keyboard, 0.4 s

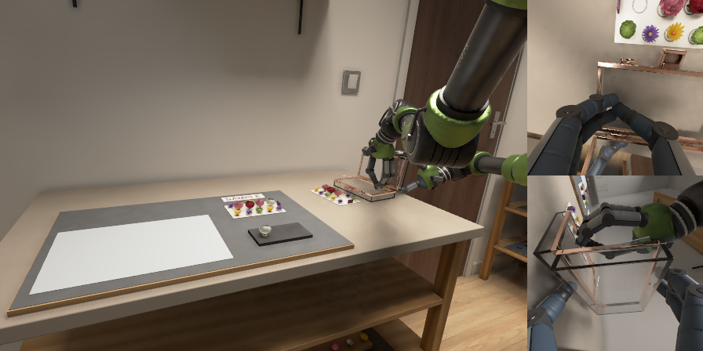R 458 258 1011, -99 -11 7, 11 -99 7, 104, tips 0 -61 146, 12 60 147, -12 60 147. L 388 291 957, 4 100 -7, -47 8 88, 0, tips 0 5 143, 12 -4 145, -12 -4 145. Base. Camera 337, 1 28 96, 100 -4 0

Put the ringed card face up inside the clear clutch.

R> x15 L> a47 r15 s31 i2 j1 z14 thumb 0 9 2 index 0 -8 1 middle 0 -8 1
